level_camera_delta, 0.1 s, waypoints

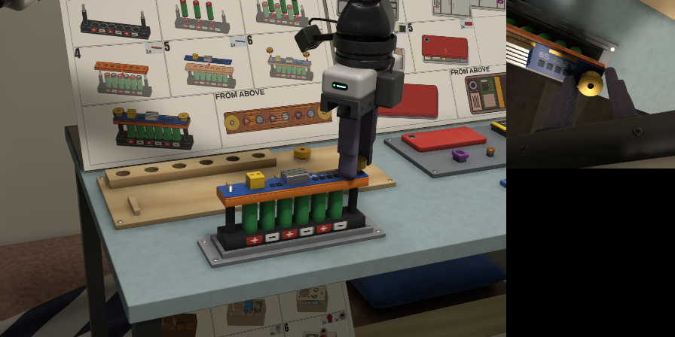R 127 342 787, 0 100 0, 54 0 84, 32. Base. Camera 438, 1 41 91, 100 -1 0

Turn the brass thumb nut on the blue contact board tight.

R499500500500535500468 B500500500
